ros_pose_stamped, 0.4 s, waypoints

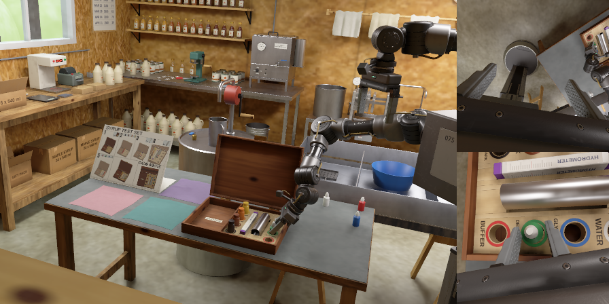R 481 -510 50, 49 -31 -82, -54 -84 0, 39. L 452 -70 653, 0 0 -100, 0 -100 0, 110. Base. Camera 1311 874 924, -38 -87 -32, -92 38 6
right_pose: {position: {x: 0.4813, y: -0.5103, z: 0.0498}, orientation: {x: 0.916, y: -0.266, z: 0.289, w: 0.084}}
right_gripper: {position: 0.0386}
left_pose: {position: {x: 0.4520, y: -0.0697, z: 0.6535}, orientation: {x: -1.000, y: 0.001, z: 0.001, w: 0.002}}
left_gripper: {position: 0.1100}
base: {forward: 0.0000, left: 0.0000, turn_left: 0.000}

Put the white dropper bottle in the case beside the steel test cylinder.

right_pose: {position: {x: 0.4815, y: -0.5106, z: 0.0541}, orientation: {x: 0.915, y: -0.266, z: 0.290, w: 0.084}}
right_gripper: {position: 0.0421}
left_pose: {position: {x: 0.4519, y: -0.0696, z: 0.6535}, orientation: {x: -1.000, y: 0.001, z: 0.001, w: 0.002}}
